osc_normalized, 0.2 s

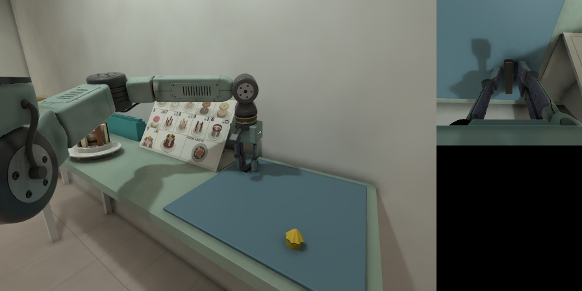R 734 -203 31, 20 -5 -98, 22 98 0, 33. Base. Camera 129 -324 295, 89 33 -32, 35 -94 2

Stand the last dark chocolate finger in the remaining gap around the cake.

[0.000, 0.000, 0.000, 0.000, 0.000, 0.000, 0.76, 0.000, 0.000, 0.000]
